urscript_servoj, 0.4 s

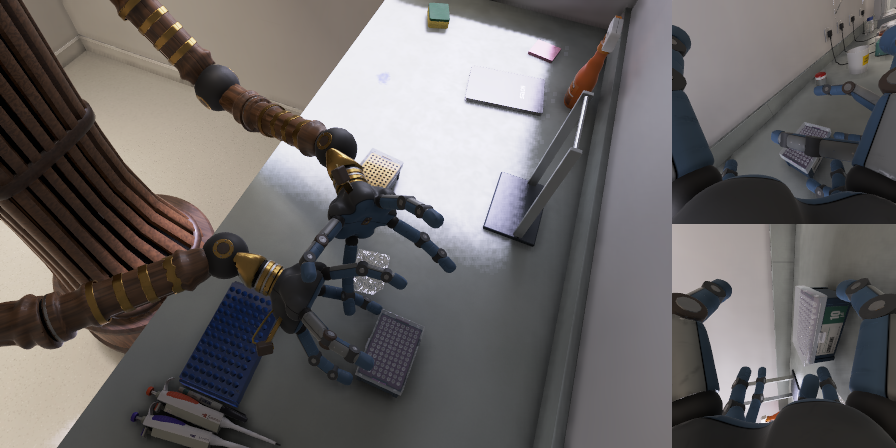R joints 41 56 -92 90 -22 -51 -52, 956 -154 100, 98 0 -19, -14 71 -69, 182, tips 0 -101 179, 100 0 179, 0 101 179, -100 0 179. L joints 5 37 -26 75 -108 32 -118, 958 -96 200, 67 -74 -2, -67 -62 41, 195, tips 0 137 159, 137 0 162, 0 -137 162, -137 0 162. Torso joints 369. Camera 1002 -413 823, -22 50 -84, 91 42 1
servoj([0.7134, 0.9725, -1.6091, 1.5752, -0.3798, -0.8856, -0.9043]) # right
rq_move(18) # right
set_thumb([0.000, -0.101, 0.179]) # right
set_index([0.100, 0.000, 0.179]) # right
set_middle([0.000, 0.101, 0.179]) # right
set_ring([-0.100, 0.000, 0.179]) # right
servoj([0.0889, 0.6537, -0.4521, 1.3076, -1.8828, 0.5664, -2.0530]) # left
rq_move(0) # left
set_thumb([0.000, 0.137, 0.159]) # left
set_index([0.137, 0.000, 0.162]) # left
set_middle([0.000, -0.137, 0.162]) # left
set_ring([-0.137, 0.000, 0.162]) # left
set_torso([0.369])

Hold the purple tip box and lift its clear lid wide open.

servoj([0.6718, 0.9876, -1.5826, 1.5060, -0.3715, -0.8504, -0.8924]) # right
rq_move(17) # right
set_thumb([0.000, -0.100, 0.179]) # right
servoj([0.0745, 0.6995, -0.4443, 1.2251, -1.8149, 0.5564, -2.1187]) # left
set_index([0.138, 0.000, 0.161]) # left
set_middle([0.000, -0.138, 0.161]) # left
set_ring([-0.138, 0.000, 0.161]) # left
